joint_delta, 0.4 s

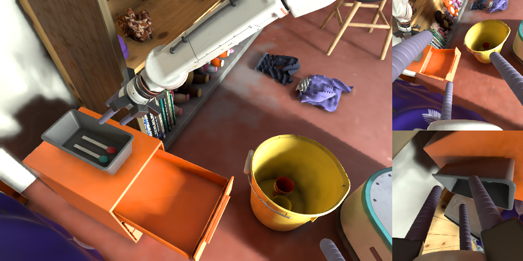R joints 115 17 -10 63 44 -5 50, 876 -525 430, 70 -22 -68, -64 23 -73, 59. L joints 130 24 28 100 51 -60 60, 569 -21 558, -16 -88 -44, -93 29 -23, 116. Torso joints 243. Camera 744 -20 940, -13 -60 -79, -97 24 -3

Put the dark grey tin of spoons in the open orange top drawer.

R487483481480517490526500 L500500500500500499500500
